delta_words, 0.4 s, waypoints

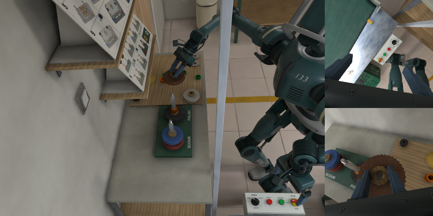R -48 889 1044, -62 72 -32, -46 0 89, 36. L 320 893 413, 0 100 0, -31 0 95, 110. Base. Camera 1906, -9 74 67, 99 12 0

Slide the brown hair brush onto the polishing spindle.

R left 10 up 29 near 87 ccw 2 close 36 L down 1 B500500500
